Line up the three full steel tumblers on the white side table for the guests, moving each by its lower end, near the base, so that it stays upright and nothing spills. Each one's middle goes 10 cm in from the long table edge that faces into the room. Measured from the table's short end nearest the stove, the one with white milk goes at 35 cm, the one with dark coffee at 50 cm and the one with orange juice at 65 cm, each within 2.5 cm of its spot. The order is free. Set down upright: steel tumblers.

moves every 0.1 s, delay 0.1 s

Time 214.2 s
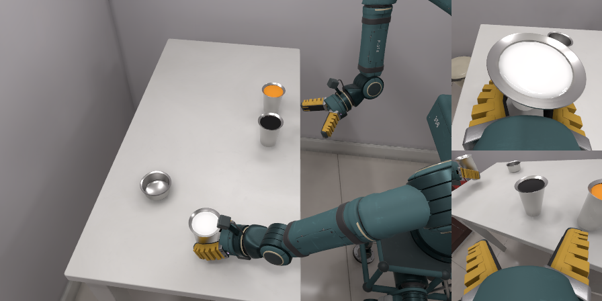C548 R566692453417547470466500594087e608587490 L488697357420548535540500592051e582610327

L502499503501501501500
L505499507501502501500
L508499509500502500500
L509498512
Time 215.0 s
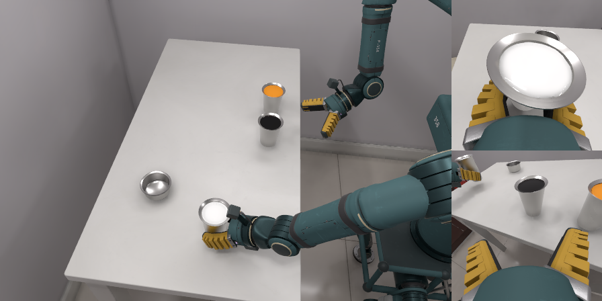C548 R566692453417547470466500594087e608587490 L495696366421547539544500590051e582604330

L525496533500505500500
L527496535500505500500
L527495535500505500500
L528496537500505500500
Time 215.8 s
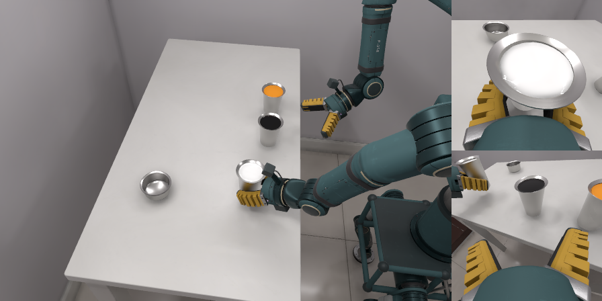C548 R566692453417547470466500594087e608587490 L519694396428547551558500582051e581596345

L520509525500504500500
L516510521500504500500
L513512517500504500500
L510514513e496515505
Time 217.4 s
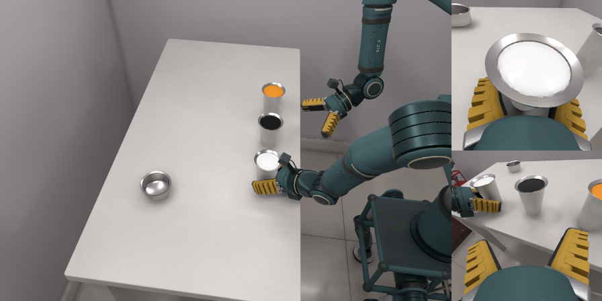C548 R566692453417547470466500594087e608587490 L529703409432547556564501577073e579602351

L518491485
L524486480
L527482478
L524479481
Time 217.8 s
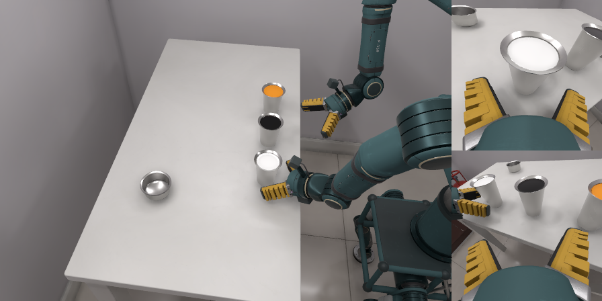C548 R566692453417547470466500594087e608587490 L538698401432548556564501577087e581595345

L517483486
L511489491
L505495496
hold
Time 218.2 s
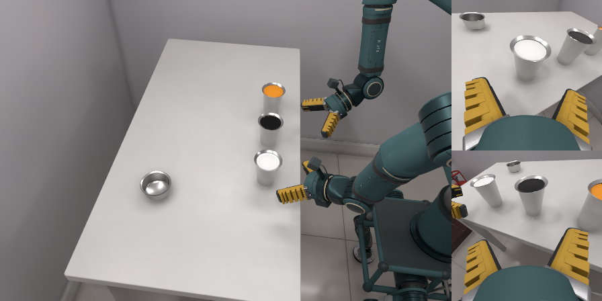C548 R566692453417547470466500594087e608587490 L544692396432547556564501577087e583589341

hold
hold
hold
hold
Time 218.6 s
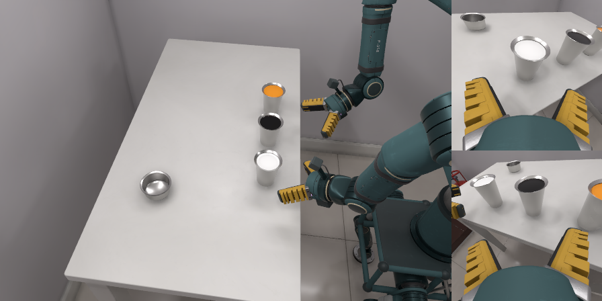C548 R566692453417547470466500594087e608587490 L544692396432547556564501577087e583589341

hold
hold
hold
hold
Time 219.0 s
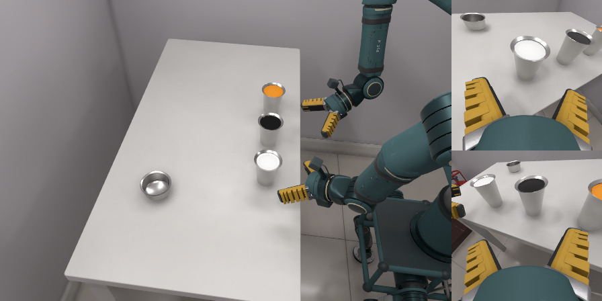C548 R566692453417547470466500594087e608587490 L544692396432547556564501577087e583589341

hold
hold
hold
hold
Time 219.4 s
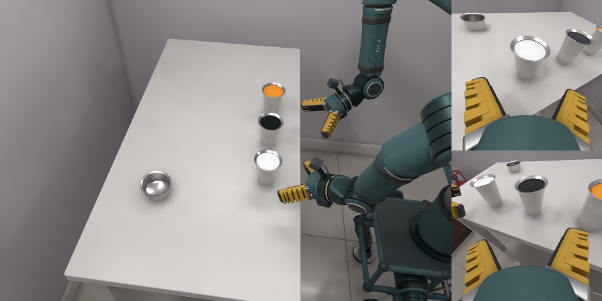C548 R566692453417547470466500594087e608587490 L544692396432547556564501577087e583589341

hold
hold
hold
hold
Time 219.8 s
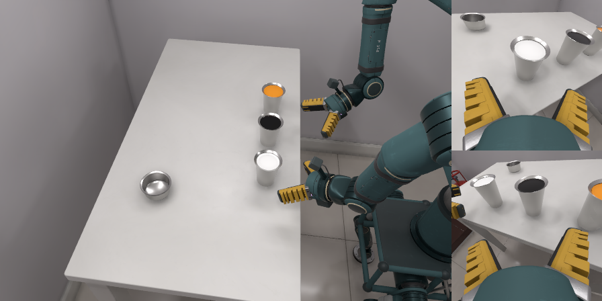C548 R566692453417547470466500594087e608587490 L544692396432547556564501577087e583589341

done
